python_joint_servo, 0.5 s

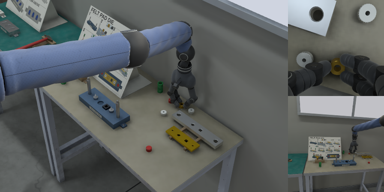R joints 82 35 -111 39 -68 15 17, 949 -584 27, -1 -1 -100, 16 99 -1, 14, tips 0 -19 177, 15 16 178, -15 18 179. Torso joints 808. Base. Camera -422 -1036 1221, 71 33 -63, 42 -91 0
arm.servo_j([1.432, 0.618, -1.943, 0.685, -1.189, 0.258, 0.298])
arm.gripper.move(0.014)
arm.move_thumb(0.000, -0.019, 0.177)
arm.move_index(0.015, 0.016, 0.178)
arm.move_middle(-0.015, 0.018, 0.179)
torso.move(0.808)
base.move(0.000, 0.000, 0.000)

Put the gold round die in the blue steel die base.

arm.servo_j([1.527, 0.716, -1.961, 1.028, -1.190, 0.170, 0.247])
arm.gripper.move(0.000)
arm.move_thumb(0.000, -0.011, 0.174)
arm.move_index(0.015, 0.011, 0.176)
arm.move_middle(-0.015, 0.011, 0.176)
torso.move(0.809)
